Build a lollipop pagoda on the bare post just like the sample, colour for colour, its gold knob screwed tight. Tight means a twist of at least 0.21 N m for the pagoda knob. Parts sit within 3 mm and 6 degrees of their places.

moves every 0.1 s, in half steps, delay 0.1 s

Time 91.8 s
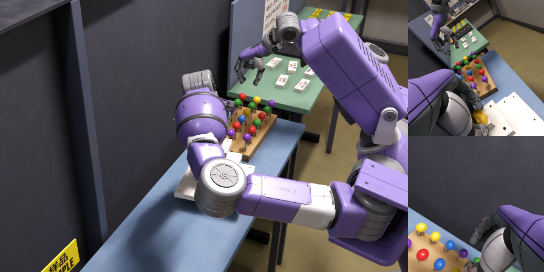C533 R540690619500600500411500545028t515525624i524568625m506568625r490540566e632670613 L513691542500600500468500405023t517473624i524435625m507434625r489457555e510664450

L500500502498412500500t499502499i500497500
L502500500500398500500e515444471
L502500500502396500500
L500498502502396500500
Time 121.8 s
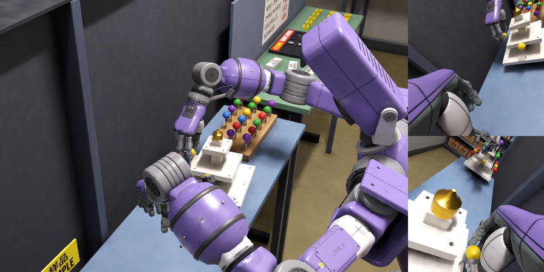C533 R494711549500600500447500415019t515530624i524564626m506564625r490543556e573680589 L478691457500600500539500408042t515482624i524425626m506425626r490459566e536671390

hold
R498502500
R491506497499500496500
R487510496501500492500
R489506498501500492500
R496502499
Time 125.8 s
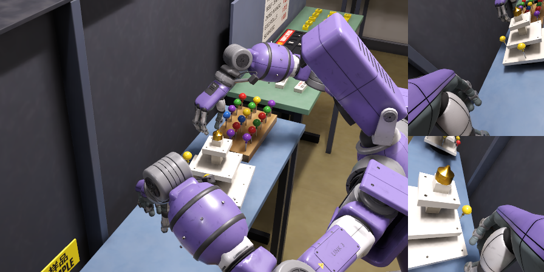C533 R511707577502600500412502452028t515526624i524568626m506569626r490540566e600677607 L478691457500600500539500408042t515482624i524425626m506425626r490459566e536672390

R547508561500538500500
R548506565500538502500
R548504565500538502500e568494517
R551506571500538500500e571494514
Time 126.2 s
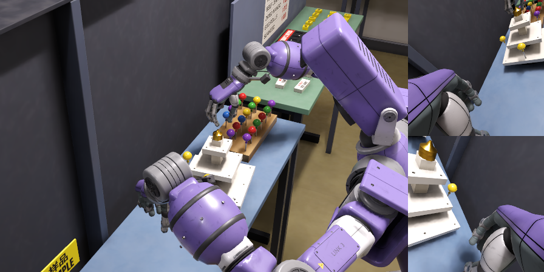C533 R521708590501600499402501478028t515526624i524568626m506568626r490540566e614678612 L478691457500600500539500408042t515482624i524425626m506425626r490459566e536671390

R551512572502536500500e571498510
R545528563502532500500
R532538547500526502500
R516530524500514500500
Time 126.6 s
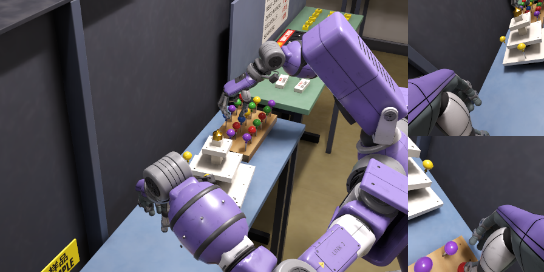C533 R530713603500600500400500501028t515526624i524568626m506568626r490540566e627678614 L478691458500600500539500408042t515482624i524425626m506425626r490459566e536671390

R506512509
hold
hold
R500512498
R502524498
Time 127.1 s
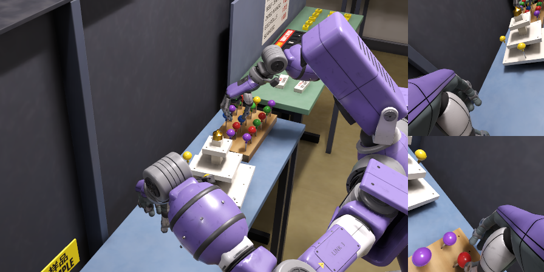C533 R531715604500600500400500503028t515526624i524568626m506568626r490540566e628679614 L478691457500600500539500408042t515482624i524425626m506425626r490459566e536671390

R502532498
R500530500
R500524500
R500518500t500503500i500497500m500497500
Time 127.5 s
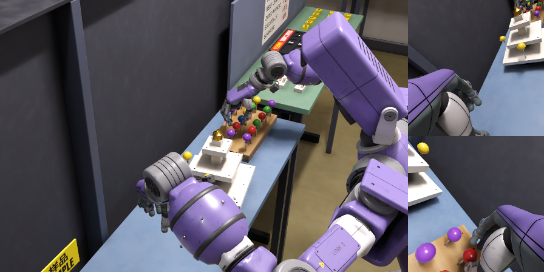C533 R531721604501600500400501503028t515526624i524568626m506568626r490540566e629681614 L478691457500600500539500408042t515482624i524425626m506425626r490459566e536671390

R500510500t500505500i500494500m500495500
Rt500505500m500494500
Rt500505500i500494500m500494500
Rt500502499i499498499m500499499
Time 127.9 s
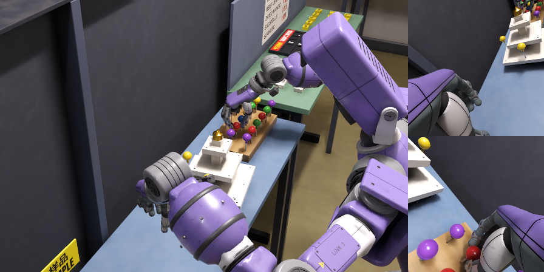C533 R531723604500600500400500503021t515528625i524564626m506564626r490540566e629681614 L478691457500600500539500408042t515482624i524425626m506425626r490459566e536671390

Rt501507498i499497499m500498498r500500499
Rt501511497i499497499m500497498r500500497
hold
Ri499495499m500495499r500500497
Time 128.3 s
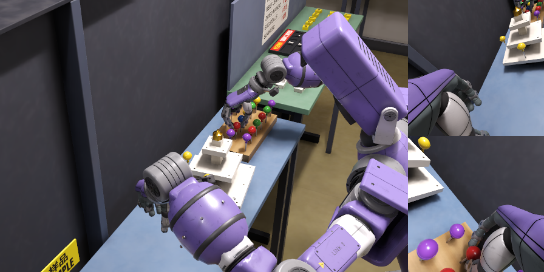C533 R531723604500600500400500503019t515530624i524563626m506564625r490540564e629681614 L478691457500600500539500408042t515482624i524425626m506425626r490459566e536671390

Rt501508498i499494498m500495498r500500497
hold
R500496500t501509498r500500497
R500476500
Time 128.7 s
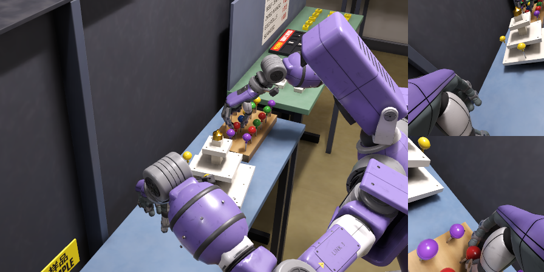C533 R531723604501600500400501503019t515529624i524563625m506563625r490540561e629681614 L478691457500600500539500408042t515482624i524425626m506425626r490459566e536671390

R495454497500502500500i499496499r500501497
R471450487500508502500
R444462471500516500500
R422476457500524500500r500501498e411484489
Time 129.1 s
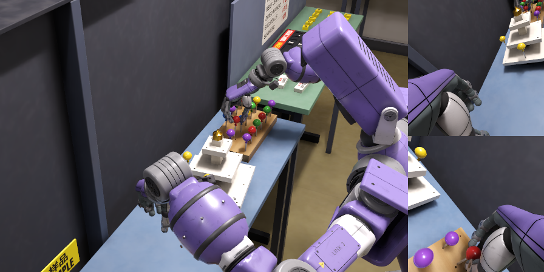C533 R528715602500600500400500507019t515529624i523563625m506563625r490541558e622679613 L479690457500600500539500408042t515482624i524425626m506425626r490459566e536671390

R408488447500530500500e397484481
R407492441502534500500
R410494434502538500500
R415490431502538502500
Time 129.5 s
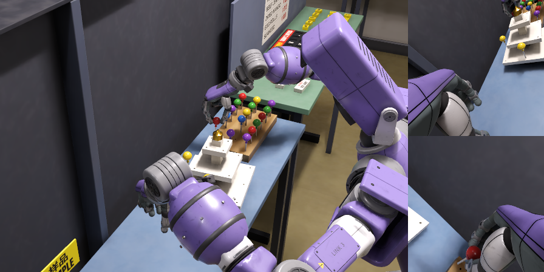C533 R509712591501600500404501529019t515529624i523563625m506563625r490542556e600676608 L478691457500600500539500408042t515482624i524425626m506425626r490459566e536671390

R423490430500538502500
R429488427500538502500e404480437
R435490426500538502500e407480429
R442488419502538502500e409482418
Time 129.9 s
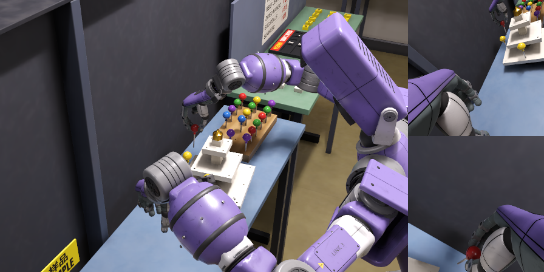C533 R493710576500600499416500554019t515529624i523563625m506563625r490542556e579673595 L478690458500600500539500408042t515482624i524425626m506425626r490459566e536671390

R449488413502538500500e415482409
R458486406500536500500e425478403
R466490398500536500500
R479494390502536502500
